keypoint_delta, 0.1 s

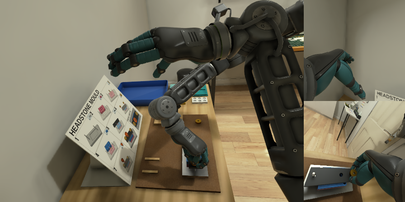R 80 535 437, 0 100 1, 79 1 -62, 20, tips 14 30 124, 23 64 125, 6 65 125, -10 43 56. L -45 139 351, -78 57 26, 61 57 56, 96, tips 15 12 123, 21 -106 124, 4 -106 125, -13 -107 122. Camera 1435, -7 53 84, 99 13 0

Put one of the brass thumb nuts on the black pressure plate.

R500500501519500497478500500t501513496i499494498m500493498r500500500 L500500500499500500500500500
